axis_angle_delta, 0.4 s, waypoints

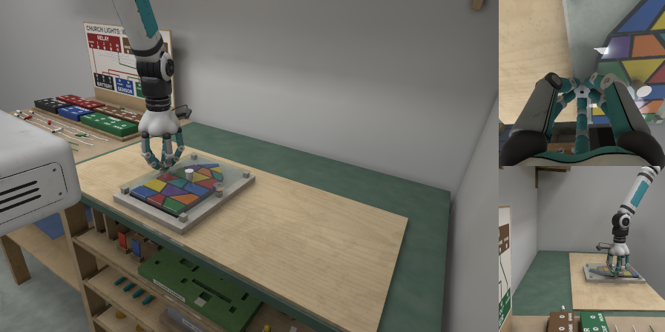R 519 186 67, 0 0 -100, -82 -57 0, 21, tips 0 -19 146, 19 -6 146, 11 15 146, -11 15 147, -18 -5 146. Base. Camera 20 -423 438, 75 49 -44, 57 -82 5

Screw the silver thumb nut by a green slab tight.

position: 0.0 -0.1 0.0; rotation: -0.03 0.03 1.00 3.4; thumb: 0.0 -0.1 0.0; index: 0.1 0.0 0.1; middle: 0.0 0.0 0.1; ring: 0.0 0.1 0.1; little: -0.1 0.0 0.0
base: 0.0 0.0 0.0
